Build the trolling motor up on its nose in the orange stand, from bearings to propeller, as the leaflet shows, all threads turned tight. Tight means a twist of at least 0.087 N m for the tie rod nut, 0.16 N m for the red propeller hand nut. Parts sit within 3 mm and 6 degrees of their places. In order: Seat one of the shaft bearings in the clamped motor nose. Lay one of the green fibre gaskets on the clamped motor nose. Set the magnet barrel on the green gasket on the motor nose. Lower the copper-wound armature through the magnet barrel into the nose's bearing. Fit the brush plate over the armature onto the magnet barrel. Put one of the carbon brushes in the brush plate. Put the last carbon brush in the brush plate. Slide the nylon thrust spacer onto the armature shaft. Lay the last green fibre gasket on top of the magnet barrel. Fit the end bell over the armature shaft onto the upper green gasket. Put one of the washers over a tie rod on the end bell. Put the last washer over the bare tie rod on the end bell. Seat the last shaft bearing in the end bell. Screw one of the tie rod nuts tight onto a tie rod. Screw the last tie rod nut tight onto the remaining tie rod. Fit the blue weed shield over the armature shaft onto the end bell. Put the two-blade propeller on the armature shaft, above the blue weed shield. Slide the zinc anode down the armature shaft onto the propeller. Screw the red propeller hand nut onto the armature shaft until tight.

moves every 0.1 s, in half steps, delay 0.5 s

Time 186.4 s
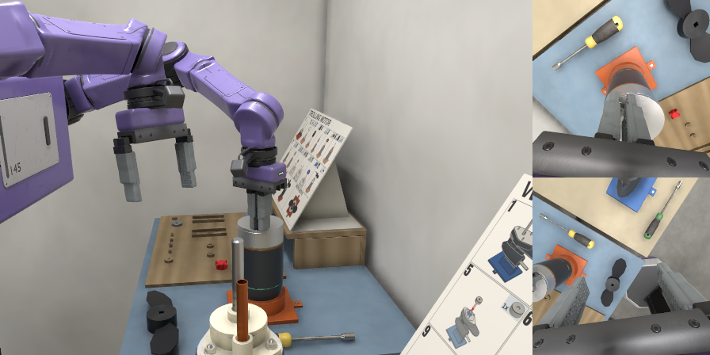C515 R460547421513598488434500425094e418494351 L497578462501600500422500563009e446501525

L513502498500354500500
L513500501500352500500e500498488
L512500502500354500500e499496490
L511500504498354499500
L509500508498354499500
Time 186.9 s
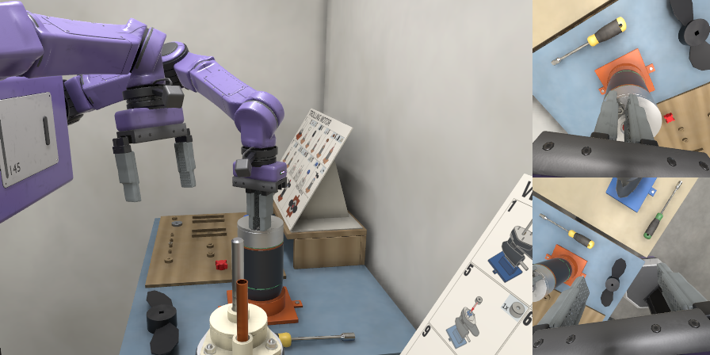C515 R459547421513598488434500425094e418494351 L497577461500600500405500531014e446501524

L508500509498360499500
L507498508500396500500
hold
hold
L500500500
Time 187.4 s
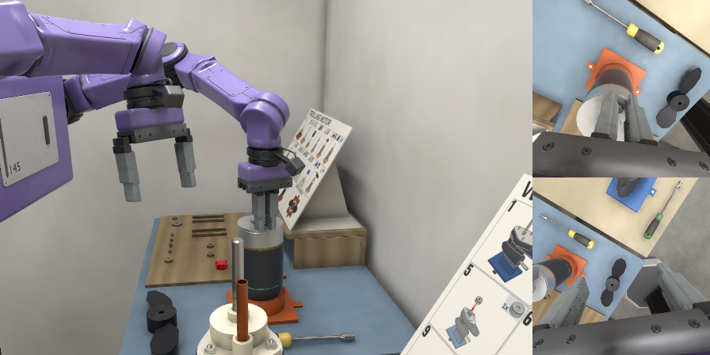C515 R459547421513598488434500425094e418494351 L500577461500600500422500437014e446501523

hold
hold
L497500496500544500493
L494500494500588500500
L491500492500626500500
